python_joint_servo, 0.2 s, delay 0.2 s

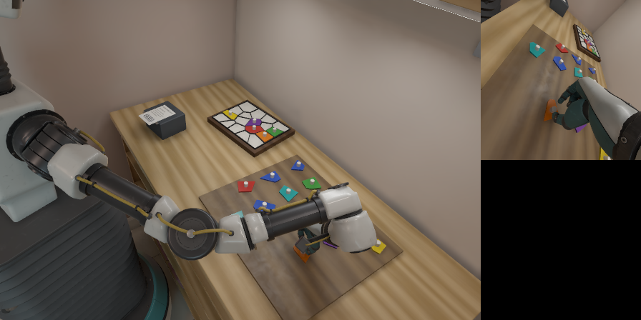R joints 36 71 52 96 -102 -86, 371 -645 49, 0 0 -100, 54 84 0, 11, tips 15 28 124, 15 66 126, 6 43 74, -10 40 66, -21 39 60. Torso joints 233. Base. Camera -116 -778 772, 59 44 -68, 63 -78 4
arm.servo_j([0.636, 1.242, 0.912, 1.671, -1.775, -1.499])
arm.gripper.move(0.011)
arm.move_thumb(0.015, 0.028, 0.124)
arm.move_index(0.015, 0.066, 0.126)
arm.move_middle(0.006, 0.043, 0.074)
arm.move_ring(-0.010, 0.040, 0.066)
arm.move_little(-0.021, 0.039, 0.060)
torso.move(0.233)
base.move(0.000, 0.000, 0.000)

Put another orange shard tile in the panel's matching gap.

arm.servo_j([0.603, 1.230, 0.903, 1.676, -1.746, -1.523])
arm.gripper.move(0.002)
arm.move_thumb(0.015, 0.033, 0.124)
arm.move_index(0.016, 0.059, 0.126)
arm.move_middle(0.007, 0.043, 0.073)
arm.move_ring(-0.010, 0.041, 0.066)
